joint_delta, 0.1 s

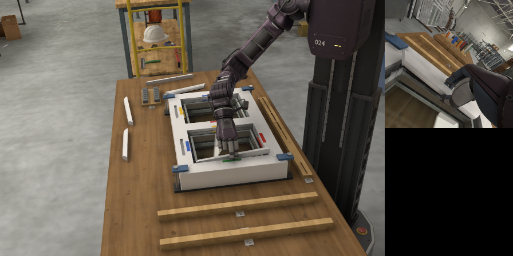R joints 30 32 -32 91 56 -55 -17, 545 -108 924, 11 14 -98, 73 66 18, 14, tips 12 24 104, 20 50 105, 5 50 105, -9 36 47, -18 35 43. Torso joints 766. Base. Camera 1432 483 1675, -65 -55 -52, -62 78 -5

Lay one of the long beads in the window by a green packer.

R501499500498499501500487t500501500i500499500m500499500r500500500l500500500 B500500500
